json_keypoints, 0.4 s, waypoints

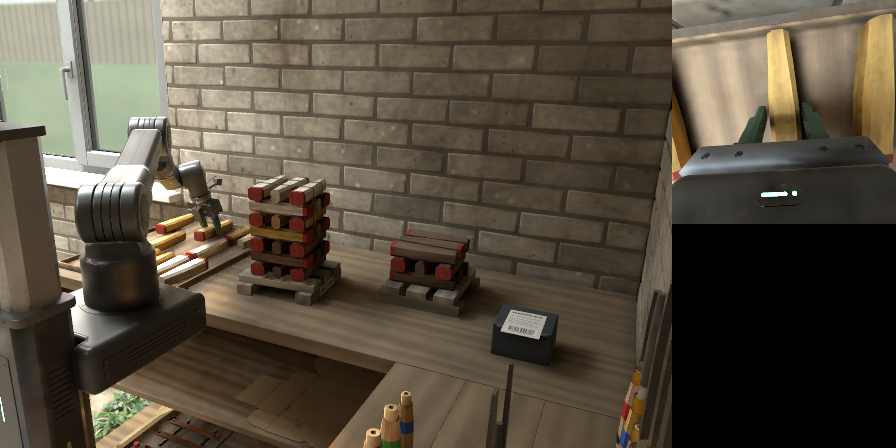R 783 380 28, 34 0 -94, 0 -100 0, 47. Base. Camera -689 -893 625, 84 45 -29, 48 -88 1
{"arm": {"points": [741.9, 380.3, 140.6, 783.1, 413.8, 27.9, 782.9, 346.6, 27.9]}, "base": [0.0, 0.0, 0.000]}

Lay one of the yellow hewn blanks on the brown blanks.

{"arm": {"points": [742.7, 380.2, 140.8, 783.8, 403.2, 28.0, 783.7, 357.0, 28.0]}, "base": [0.1, 0.1, 0.000]}
